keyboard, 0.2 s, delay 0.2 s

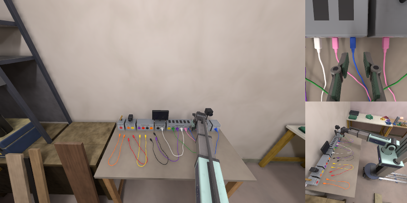R 395 764 771, 0 94 33, 100 -1 2, 30. Base. Camera 1691, 0 50 86, 100 0 0

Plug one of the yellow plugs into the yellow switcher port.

> a45 f1 s4
